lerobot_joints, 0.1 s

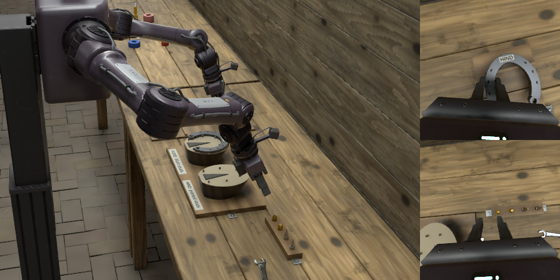R joints 66 68 -88 108 -50 -29 -60, 512 -293 113, 42 0 -91, -1 -100 0, 32. L joints 42 51 -49 64 -55 -17 -116, 599 391 40, 35 -11 -93, -30 -95 0, 23. Torso joints 859. Camera -25 -1727 1029, 23 86 -45, 97 -25 2
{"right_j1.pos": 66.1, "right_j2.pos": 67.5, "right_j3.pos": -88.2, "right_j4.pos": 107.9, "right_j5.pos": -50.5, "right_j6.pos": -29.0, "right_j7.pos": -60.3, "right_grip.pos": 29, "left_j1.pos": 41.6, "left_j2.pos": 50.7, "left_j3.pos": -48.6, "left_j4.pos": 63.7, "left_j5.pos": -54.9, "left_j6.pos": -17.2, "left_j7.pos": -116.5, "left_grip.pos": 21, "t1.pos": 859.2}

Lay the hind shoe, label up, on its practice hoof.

{"right_j1.pos": 66.1, "right_j2.pos": 67.7, "right_j3.pos": -88.2, "right_j4.pos": 108.0, "right_j5.pos": -50.4, "right_j6.pos": -29.0, "right_j7.pos": -60.3, "right_grip.pos": 29, "left_j1.pos": 41.8, "left_j2.pos": 53.3, "left_j3.pos": -46.9, "left_j4.pos": 71.6, "left_j5.pos": -59.2, "left_j6.pos": -19.3, "left_j7.pos": -110.5, "left_grip.pos": 0, "t1.pos": 859.5}
